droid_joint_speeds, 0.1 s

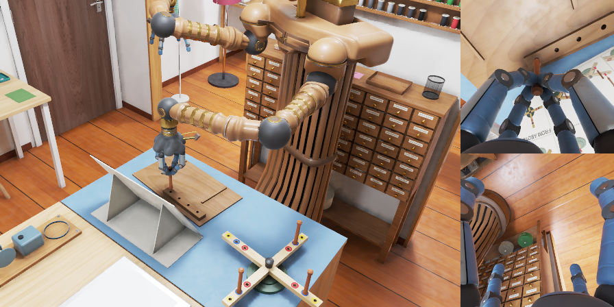R joints 6 104 80 116 74 93 -163, 321 -691 321, 1 0 -100, -78 -63 -1, 195, tips 0 -110 179, 109 0 179, 0 109 179, -109 0 179. L joints 34 91 -95 99 89 -84 7, 693 99 142, 1 0 -100, -53 85 -1, 6, tips 0 13 178, 13 1 177, 1 -13 178, -13 0 178. Torso joints 347. Base. Camera 1245 1352 1204, -45 -68 -58, -85 52 5

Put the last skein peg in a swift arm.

[0.00, -0.03, 0.04, 0.02, 0.04, -0.02, -0.01, 0.00, 0.000, 0.000, 0.000, 0.000, 0.000, 0.000, 0.000, 0.000, 0.000, 0.000, 0.000, 0.000, 0.34, 0.23, -0.05, 0.55, -0.33, 0.18, 0.41, 1.00, 0.000, -0.008, -0.010, 0.000, 0.000, 0.000, 0.000, 0.000, 0.000, 0.013, 0.001, -0.015, 0.023, 0.000, 0.000, 0.00]
